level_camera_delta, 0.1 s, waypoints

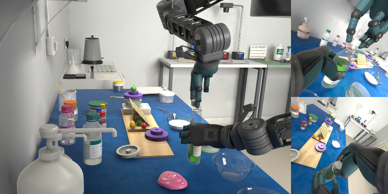R 164 238 883, 0 100 0, 7 0 100, 23, tips 15 24 124, 23 62 125, 6 61 125, -10 43 55. L 168 344 880, -9 46 88, 99 10 5, 33, tips 16 -23 124, 21 -71 125, 4 -71 125, -12 -69 121. Base. Camera 433, 1 25 97, 100 -3 0

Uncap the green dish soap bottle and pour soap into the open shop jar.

R500500502500501500484t501513497i499494498m500494497r500500500 L500500500501500500485t501465487i500518495m501512496r500503499 B500500500
